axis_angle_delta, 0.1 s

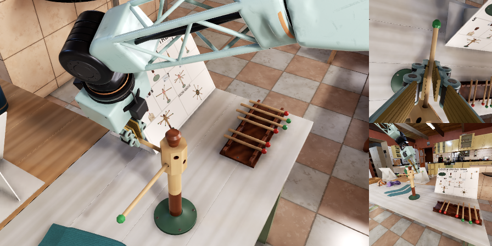R 1069 -64 257, 14 -35 -93, -3 -94 35, 8. Camera 653 400 856, 38 -63 -67, -86 -51 0

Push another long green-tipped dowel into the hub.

position: -0.6 0.0 0.0; rotation: 0.56 0.66 -0.50 0.2; gripper: 0.0
